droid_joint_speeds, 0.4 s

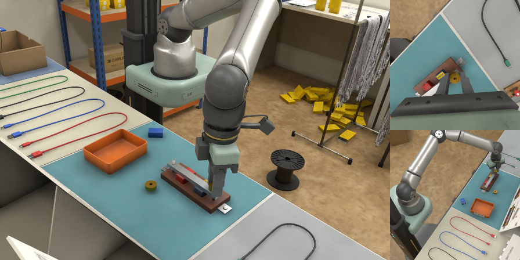R joints 1 59 -57 83 52 66 58, 540 -339 857, 0 -1 -100, 83 -56 0, 26. Torso joints 475. Base. Camera 896 -790 1337, -58 62 -52, 71 71 5

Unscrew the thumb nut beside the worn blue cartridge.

[0.17, -0.18, 0.37, 0.01, -0.33, -0.19, -1.92, 0.86, 0.003, 0.000, 0.000, 0.000]
